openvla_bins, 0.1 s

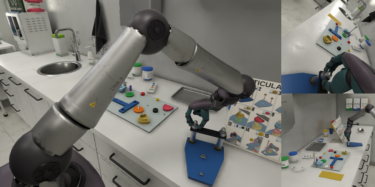R 225 127 688, 1 88 48, -71 -33 62, 19, tips 14 31 124, 23 65 125, 7 64 125, -10 40 63, -21 39 58. Base. Camera 549, -1 -88 -48

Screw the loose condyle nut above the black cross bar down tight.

128 128 128 128 164 147 10 128 128 128 128 128 128 128 128 128 128 128 127 128 128 128 128 128 128
